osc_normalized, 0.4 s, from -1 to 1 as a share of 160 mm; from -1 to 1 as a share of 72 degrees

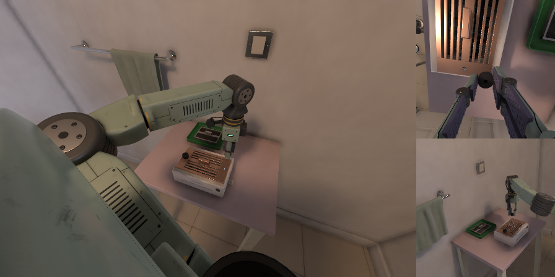R 573 228 131, 1 1 -100, 90 43 1, 25. Base. Camera 221 51 557, 58 45 -68, 62 -79 0

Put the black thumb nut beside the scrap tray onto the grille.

[-0.226, -0.074, -0.076, 0.000, 0.002, 0.196, 0.63, 0.000, 0.000, 0.000]
